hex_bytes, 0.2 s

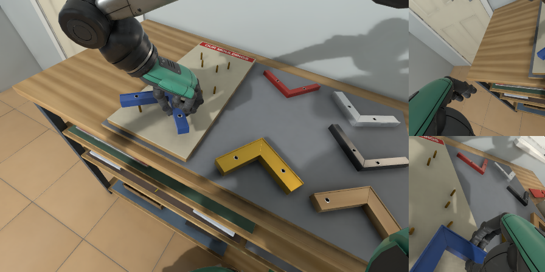R -37 296 304, -1 100 1, 96 1 27, 19, tips 15 31 124, 24 64 125, 7 65 125, -10 43 56, -22 42 51. L -314 152 148, 0 100 0, 29 0 -96, 96, tips 15 12 123, 21 -106 124, 4 -106 125, -12 -107 122, -28 -104 102. Base. Head -17 37. Camera 1173, 6 78 62, 100 -8 0

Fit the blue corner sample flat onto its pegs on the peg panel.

81780683F7FC80F7E4F54800800800800800800800800800800800800800800800800800800800800800000800800800800800800800800800800800800800800800800800800800800
